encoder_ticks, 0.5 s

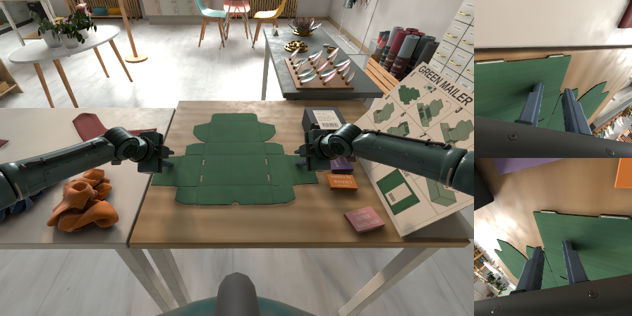R joints 72 38 -94 72 69 -34 128, 650 -196 26, 56 27 -78, -81 -1 -59, 27. L joints 64 40 -82 74 62 -38 128, 646 212 26, 58 -26 -77, 80 2 60, 27. Torso joints 415. Base. Head 0 43. Camera 111 0 528, 73 0 -68, 0 -100 0
2863,2477,981,2865,2828,1662,3505,27,2778,2505,1115,2891,2755,1618,3499,27,415,0,0,2048,2048,2538

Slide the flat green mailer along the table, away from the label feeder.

2823,2619,975,3139,2625,1614,3723,30,2714,2634,1112,3144,2597,1578,3686,30,413,0,0,2048,2048,2538
